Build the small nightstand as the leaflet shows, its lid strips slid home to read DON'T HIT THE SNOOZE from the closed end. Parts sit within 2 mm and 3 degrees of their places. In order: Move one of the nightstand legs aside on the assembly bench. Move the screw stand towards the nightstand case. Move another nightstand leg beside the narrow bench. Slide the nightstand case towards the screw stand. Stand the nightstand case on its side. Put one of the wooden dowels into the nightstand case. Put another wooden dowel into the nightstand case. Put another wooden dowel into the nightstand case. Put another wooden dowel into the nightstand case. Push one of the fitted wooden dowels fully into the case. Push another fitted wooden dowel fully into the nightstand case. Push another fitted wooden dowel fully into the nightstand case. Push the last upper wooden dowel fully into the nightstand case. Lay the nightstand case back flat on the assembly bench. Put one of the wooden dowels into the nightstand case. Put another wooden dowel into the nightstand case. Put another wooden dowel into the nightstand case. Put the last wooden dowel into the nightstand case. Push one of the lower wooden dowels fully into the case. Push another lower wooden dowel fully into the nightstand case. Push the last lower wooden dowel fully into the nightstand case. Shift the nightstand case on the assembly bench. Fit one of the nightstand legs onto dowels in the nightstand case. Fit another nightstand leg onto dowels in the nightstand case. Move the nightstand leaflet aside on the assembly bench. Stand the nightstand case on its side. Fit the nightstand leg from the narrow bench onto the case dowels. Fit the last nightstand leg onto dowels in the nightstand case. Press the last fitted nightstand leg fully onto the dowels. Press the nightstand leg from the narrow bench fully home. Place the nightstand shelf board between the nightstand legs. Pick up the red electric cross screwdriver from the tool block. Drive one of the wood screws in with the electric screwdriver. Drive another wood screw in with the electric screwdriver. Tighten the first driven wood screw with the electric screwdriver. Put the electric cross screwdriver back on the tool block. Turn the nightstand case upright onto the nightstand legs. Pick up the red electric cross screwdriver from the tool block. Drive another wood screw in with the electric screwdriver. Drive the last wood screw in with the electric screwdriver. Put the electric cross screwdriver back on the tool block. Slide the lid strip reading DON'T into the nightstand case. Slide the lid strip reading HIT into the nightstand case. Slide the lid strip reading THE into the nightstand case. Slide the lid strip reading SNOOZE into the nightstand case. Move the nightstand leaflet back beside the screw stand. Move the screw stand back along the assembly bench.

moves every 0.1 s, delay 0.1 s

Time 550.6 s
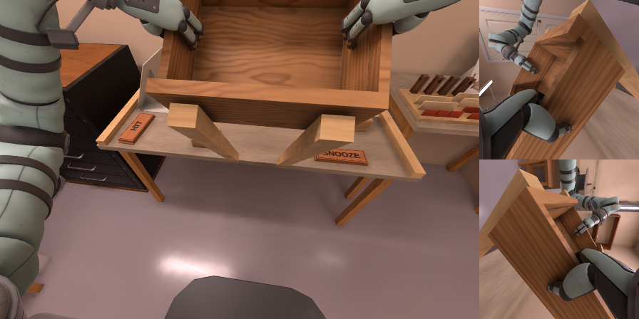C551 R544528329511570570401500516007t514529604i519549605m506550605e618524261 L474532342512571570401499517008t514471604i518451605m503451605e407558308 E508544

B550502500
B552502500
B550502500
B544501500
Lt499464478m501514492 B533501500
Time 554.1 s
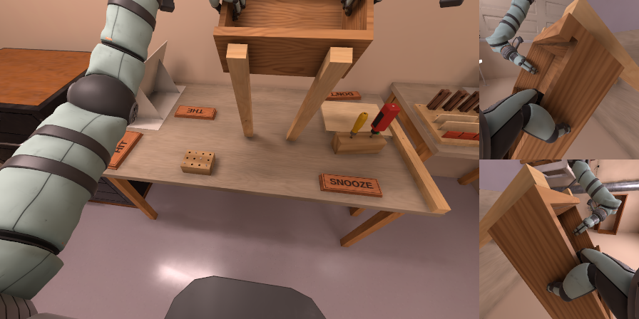C552 R562531379511571569401501516007t514529604i519549605m506549606e597531284 L492536392511572569401499517008t512471604i518451605m504451605e441546314 E508544

R499494494
hold
hold
hold
Lt502464478
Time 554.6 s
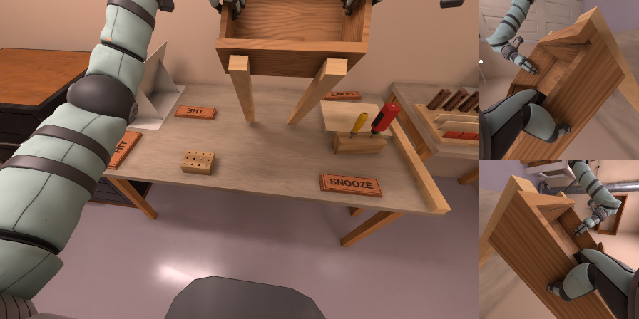C552 R562531379511571570401501515007t514529604i518549606m504549605e597531283 L492536392511571569401499517007t512471604i518451605m504451605e441546314 E508544

L498493493
R498492493 L497493492
R498492492 L497493492
hold
R499493494 L498494494
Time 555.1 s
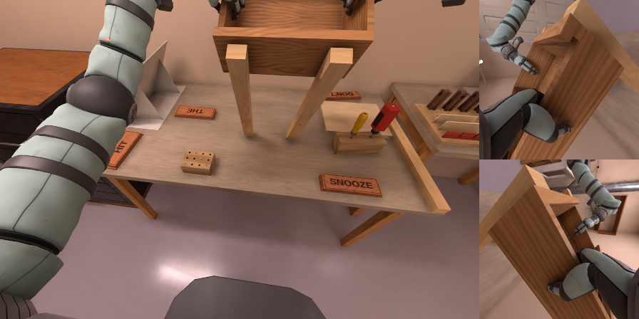C552 R562531378511571570401501515007t514529604i519549606m504550606e598531283 L492535391511571569401499517008t512471604i518451605m504451605e441546314 E508544

L498494494
hold
hold
R499494494
hold
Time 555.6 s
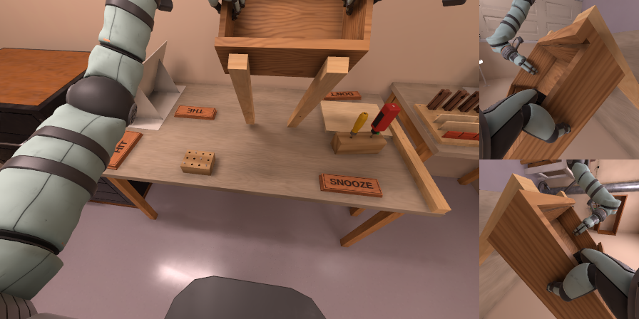C552 R562531378511571570401501515007t514529604i519549606m504550605e598531283 L492535391511571569401499517007t512471604i518451605m504451605e440546314 E508544

hold
hold
Lt503464478
hold
hold
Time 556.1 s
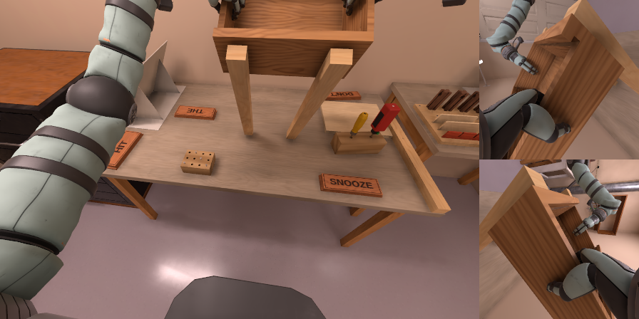C552 R562531378511571569401501515007t514529604i519549606m504550606e598531283 L492535391511572569401499517008t513471604i518451605m504451605e440546314 E508544

hold
hold
R499497496 L498497496
R499500497 L498499498
R499502498 L498501499501501501500
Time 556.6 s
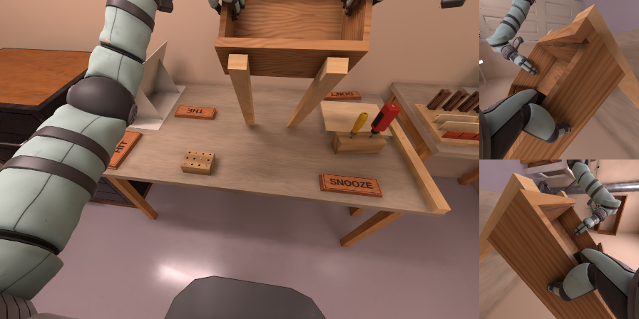C552 R562532378511571570401501515007t514529604i519549606m504550606e598532283 L492536391511571569401499517008t513471604i518451605m504451605e440547314 E508544

R500502497501501501500 L499502498
R499503492 L498502493502500500500
R498505486502501499500 L497504486503500500500e497519499
R497508479504501499500e519511487 L496507479504500500500
R497511473506500499500e527512479 L495510474505500499500
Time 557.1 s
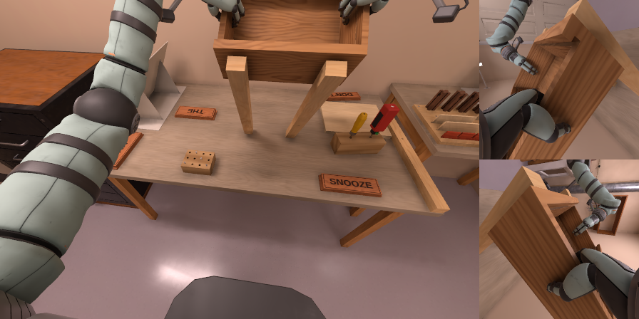C552 R562535376512569572401500516007t514529604i518549606m504550605e601535283 L492539390512569572402499518007t513471604i518451605m504451605e440552315 E508544

R497513470507500499500e528512476 L494512470506500499500
R497514469506500499500e525512476 L494513470507500500500
R497515470506500499500e521511478 L494514471507500500500
R497517471506500499500e520510476 L494515473506500499500
R497517472506500499500e518508476 L494515473506500499500
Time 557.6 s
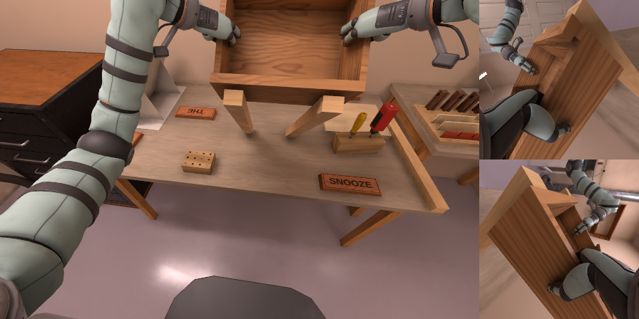C552 R559542361513558580401499516007t514530604i518549606m504550606e616540270 L489545374513559580401498517007t513471604i518451605m504450605e430570312 E508544

R496511468507500499500e517504474 L493510469507501499500
R495510463508500498500 L492509465508500499500
R495511463508500498500 L492510465508500499500
R496514466507500499500 L493513467507500500500
R497516470507501499500 L493515472507500500500t504465478m501514493
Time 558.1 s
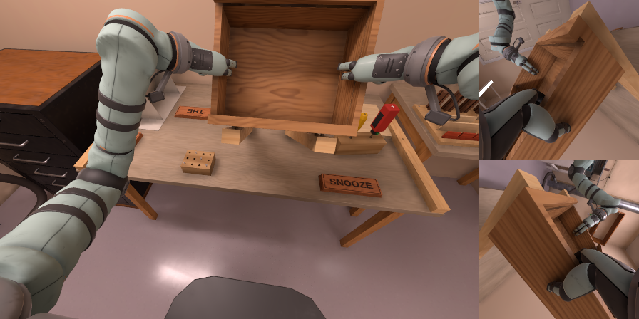C552 R557551345514547587401500516007t514530604i519549606m504550606e625544255 L487554359515547587402498517007t513470604i518450605m504450605e423587303 E508544

R498521477507501499500 L494519479508500499500e498534475
R499525482508500499500t504537476i497473485 L495523484508500499500e502538471
R500526488509500498500 L496526490509500499500e502536468
R500527491510500498500 L496526493510499499500
R500529494510501499500 L496528496510499499500
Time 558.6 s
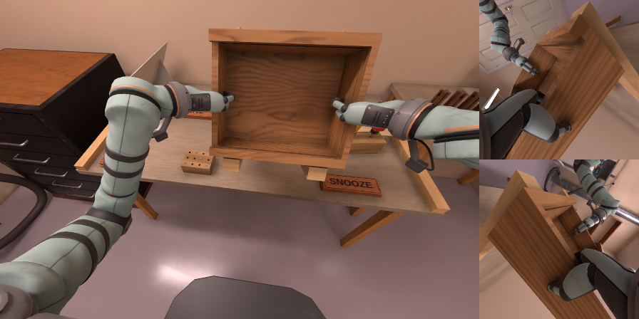C552 R556566335514531594401499515007t514530604i519550606m504550606e628558245 L485568350516531594402498517007t515470603i519450605m507450605e421608284 E508544

R501530496510501498500 L497529498510500499500
R501531499510501498500 L497530500510500499500e504524463
R501531500510501498500 L497530502509499499500
R501532501509501499500 L497530503509499499500
R502531502509501499500 L497530504509499499500
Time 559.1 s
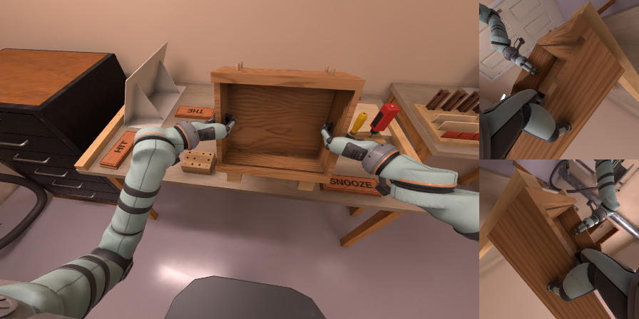C552 R556584337515513598401499515007t514530604i519550606m504550606e623583238 L486585351517513598402497517007t515470603i519450605m507450605e422620266 E508544

R502531504509501498500 L497530504509500498500
R502531505508501498500 L498530505509500498500e493504483
R502530505508500499500 L498530507508499499500
R502530505508501499500 L498529507508499499500t502466480i497528484
R502531503508501499500 L498529504508500499500
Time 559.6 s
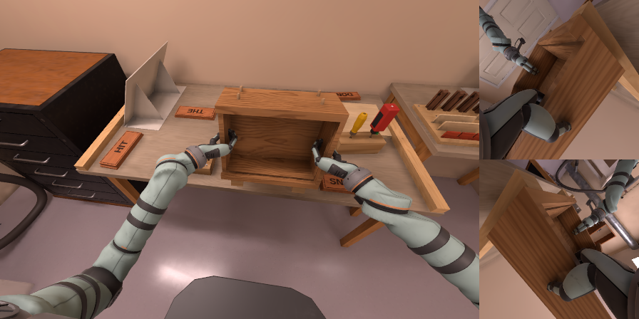C552 R557600340514499599401499514007t514530604i519550606m504550606e615599232 L486601355517499599401498517007t515470603i519450605m507450605e419622258 E508544

R501531501508501499500 L498529502508500499500
R500530498508501499500 L498528500508499499500
R500528496507501499500 L495527498507499499500
R499520496505501499500 L494520498505499500500
R500512497503501499500 L495512499503499500500
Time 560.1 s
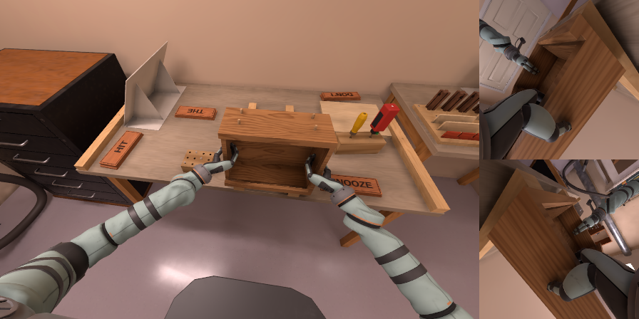C552 R557617341514485598401499514007t514530604i519550606m504551606e598615225 L486617356517485597401497517007t515469603i519450605m507449605e403611267 E508544

R502506497503500500500t504537477i497471484 L497506499502500500500
R502504497 L497504499502500500500
R501501498501501500500
R501498498 L496499500m497516492
hold
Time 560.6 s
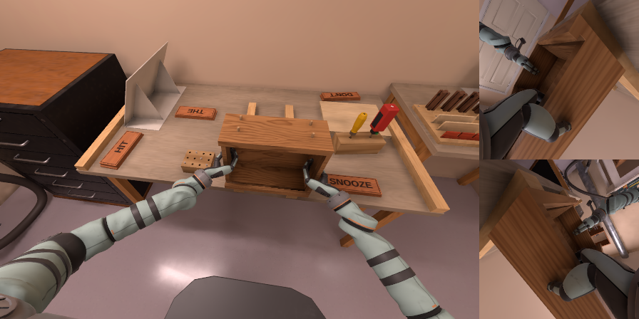C552 R557621341514481597401499514007t514530604i518550606m504551606e593618224 L486621356517482597401497517007t515469603i519450605m507449605e401608271 E508544

hold
R499496499500500500500 L499496499500500500500
hold
L499496499
hold
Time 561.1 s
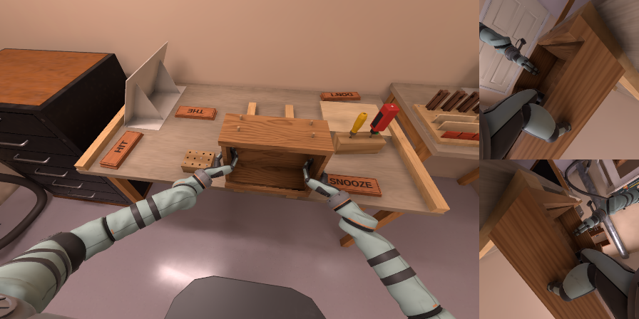C552 R557621341514481597401500514007t514530604i518550606m504550605e593618224 L487621355517482597402497517007t515470603i519450605m505450605e401608271 E508544

L500496498
hold
hold
R499496498500500500500
Ri498473485m500486493 Lt502466480i497526485m499514492
R499498498t501520492i499486495m500493497 L499498498t500483493i498513495m499507497
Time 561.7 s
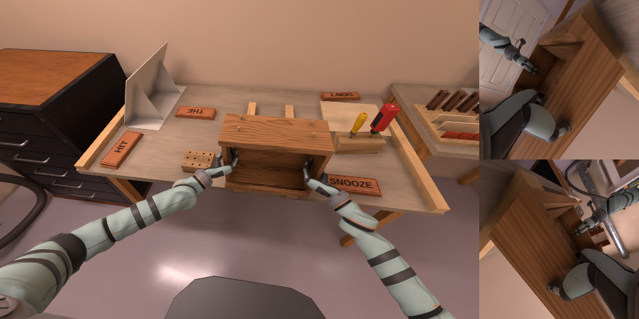C552 R557621341514482597401500514007t514530604i518549606m504550605e594618224 L487621355517482597402497517007t515470604i519450605m505450605e401608271 E508544

Rt499500500i501500500m501500500 Lt500501500i500500501m501500500
Rt500499500i500501500m500501500 Li500499500m501499500
Rt500499500i499502500m500502500 Lt500501500i501499500m501499500
Rt500499499i499502499 Lt500501500i500499499m500498500
Rt500498499i500503499m500503499 Lt500503499i500498499m500497499
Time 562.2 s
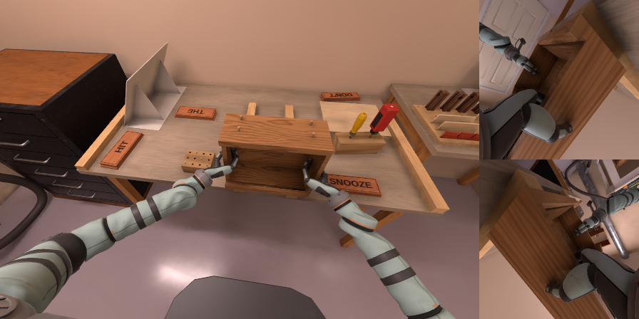C552 R557621341514481597401500514012t514527605i518552606m504552606e593618225 L487621356517482597401497517012t515473604i519447606m506447606e401608272 E508544

Rt499492500i500508500m500508500 Lt499510500i500491499m499491499
Rt499487500i500512500m500513500 Lt499514501i499486500m499487500
Rt499487500i500512500m499512500 L500498499t498512501
Rt499492500m499507500 Li499494500m499494500
Lm499498500
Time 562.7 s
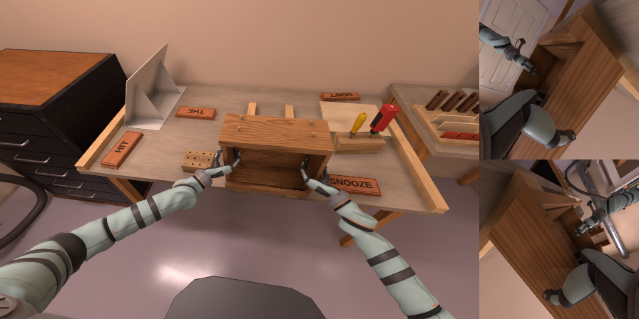C552 R557621341514481597401500514035t513516604i518563606m504564605e593618225 L487621356517482597401497517037t514485604i518435605m505435605e401608272 E508544

hold
Ri499500500
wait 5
R500499496 L498500496
R500501490500500501500 L495502492
R499502484 L495502486500499500500
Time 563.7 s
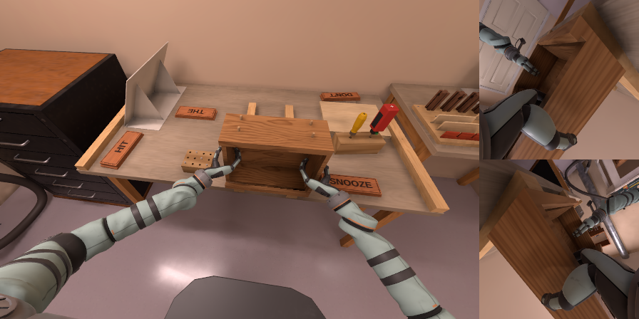C552 R557622340514482597401500514042t513512604i517567605m503567605e593618223 L486622355517482597401497517042t513488605i518433605m504433605e400608270 E508544

R498502480 L495502481
R497503474 L495503474
R495505467 L495505467
R495504467 L495504467
R496503472 L496503472e492500482
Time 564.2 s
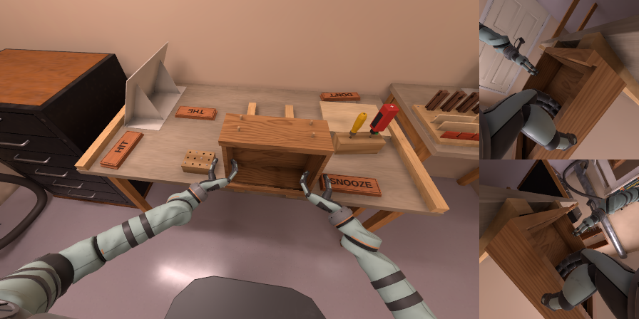C552 R555625326514482597401499514042t513512604i517567605m503567605e591619209 L483624342516482597401497516042t513488605i518433605m504433605e397612257 E508544

R498502483 L498502482e494499491
R499500494501500500500 L499500493e497499497
Le499500500
hold
hold
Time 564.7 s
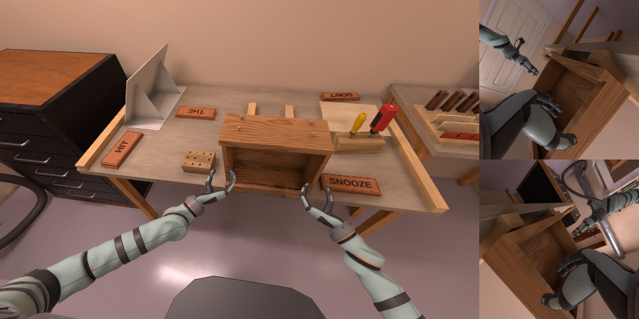C552 R554626321514481597401499514042t513512604i517567605m503567605e589619205 L482626336516482597401497516042t513488605i518433605m504433605e395611255 E508544

hold
R500499499
R500500501 L501499501
R501500502 L501500503
R501500501 L501500502
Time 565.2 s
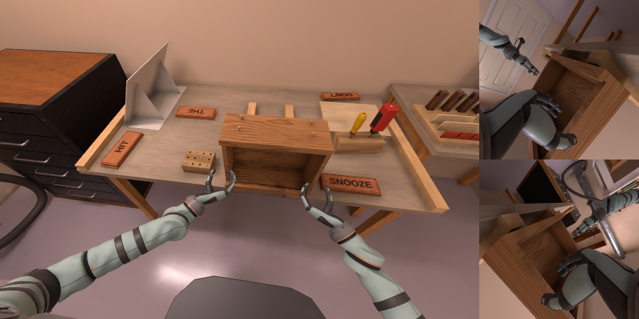C552 R555626321514481597401499514042t513512604i517567605m503567605e589619206 L482626336516482597401497516042t513488605i518433605m504433605e396611256 E508544

hold
hold
hold
L499489491
L497479482
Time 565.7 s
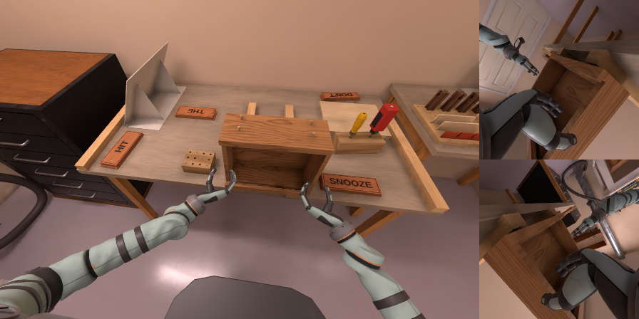C552 R555626321514481597401499514042t513512604i517567605m503567605e589619206 L483625336516482597401497516042t513488605i518433605m504433605e396611256 E508544

L496472475
L496468472
L497467471
L497468473
L497473478
